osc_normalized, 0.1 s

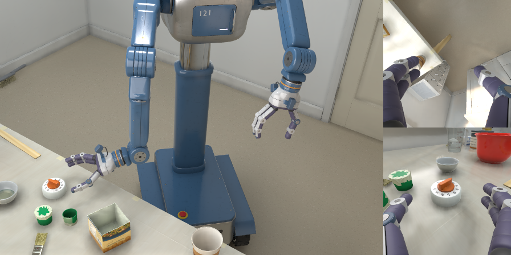R 483 -538 59, 9 -96 -26, -99 -11 7, 115, tips 0 -67 145, 12 65 147, -12 65 147. L 677 72 319, 13 -22 -97, -5 97 -23, 89, tips 0 53 146, 12 -52 147, -12 -53 147. Camera 1731 -430 1179, -78 18 -60, 20 98 4

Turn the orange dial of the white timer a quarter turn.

[-0.004, 0.039, 0.045, 0.000, 0.000, 0.000, -0.82, 0.000, 0.000, 0.000, 0.000, 0.000, 0.000, 0.000, 0.000, 0.000, 0.000, 0.000, 0.000, 0.000, 0.000, 0.000, -0.42, 0.000, 0.000, 0.000, 0.000, 0.000, 0.000, 0.000, 0.000, 0.000]
